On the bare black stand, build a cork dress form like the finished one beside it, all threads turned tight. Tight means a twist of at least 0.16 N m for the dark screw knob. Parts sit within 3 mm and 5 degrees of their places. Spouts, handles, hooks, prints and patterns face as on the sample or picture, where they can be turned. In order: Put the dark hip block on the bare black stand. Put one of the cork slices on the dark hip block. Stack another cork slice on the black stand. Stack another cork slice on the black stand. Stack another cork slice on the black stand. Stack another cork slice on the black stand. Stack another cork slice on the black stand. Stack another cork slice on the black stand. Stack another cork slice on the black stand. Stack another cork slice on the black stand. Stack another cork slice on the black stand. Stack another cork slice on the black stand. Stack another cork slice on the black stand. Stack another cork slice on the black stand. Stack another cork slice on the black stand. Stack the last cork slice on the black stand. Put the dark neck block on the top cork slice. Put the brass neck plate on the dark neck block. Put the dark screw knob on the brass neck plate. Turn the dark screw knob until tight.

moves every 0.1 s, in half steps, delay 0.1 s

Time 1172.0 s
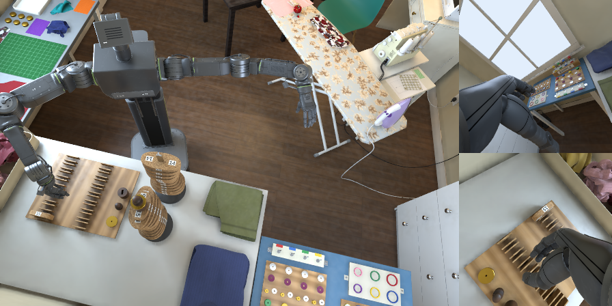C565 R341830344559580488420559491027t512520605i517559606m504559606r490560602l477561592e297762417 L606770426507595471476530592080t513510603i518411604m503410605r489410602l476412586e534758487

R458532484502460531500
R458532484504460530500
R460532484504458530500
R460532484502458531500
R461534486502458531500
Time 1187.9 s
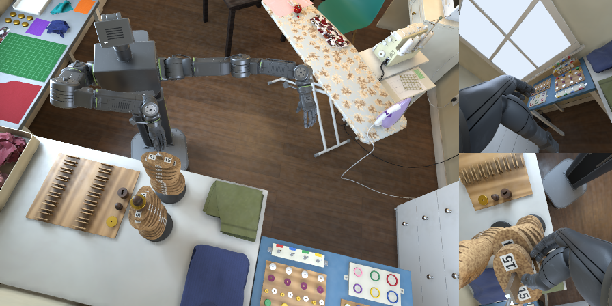C565 R448786388529546416482589543030t513517605i518558605m504561606r489562602l477563592e372721410 L606770426507595471476530592080t513510603i518411604m503410605r489410602l476412586e534758487

hold
hold
hold
hold
B497502499
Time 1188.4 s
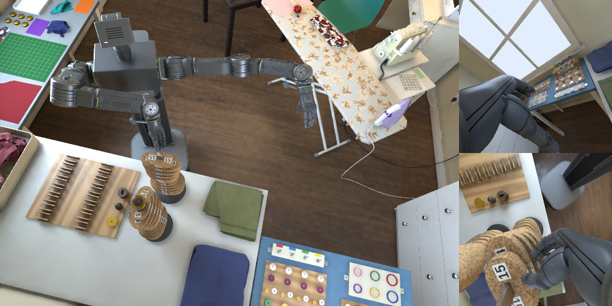C565 R447787389529547417482588544031t513518605i518561605m504561606r489562602l477563592e372721410 L606770426507595471476530592080t513510603i518411604m503410605r489410602l476412586e534758487

B486507498
B472515495
B460522493
B453527492
B451527492
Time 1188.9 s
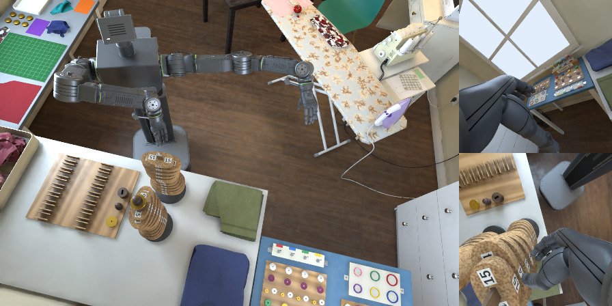C565 R449788398528548416483588544031t513518605i518561605m504561606r489562602l477563592e375720421 L608770433507595471477530593080t513510603i518411604m503410605r489410602l476412586e538759496

B454525492
B463520493
R490502486502500499500 B476513495
hold
hold
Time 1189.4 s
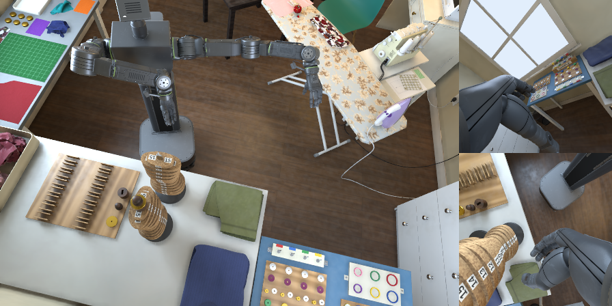C565 R455787423525547415484588544031t513518605i518561605m504561606r489562602l477563592e380721444 L616770453506595470480531593080t513510603i518411604m503410605r489410602l476412586e546758516

hold
hold
hold
hold
R498498509
